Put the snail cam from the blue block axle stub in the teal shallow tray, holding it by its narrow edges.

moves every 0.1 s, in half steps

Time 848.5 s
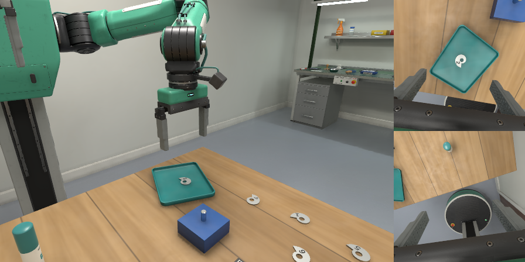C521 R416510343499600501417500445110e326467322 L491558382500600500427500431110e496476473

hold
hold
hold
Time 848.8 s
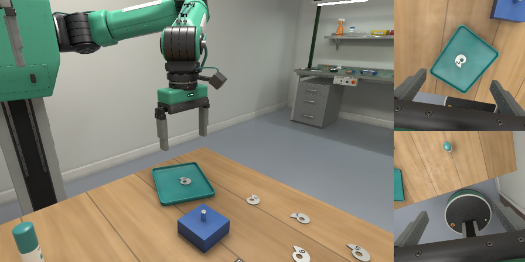C521 R416510343499600501417500445110e326467322 L491558382500600500427500431110e496476473

done
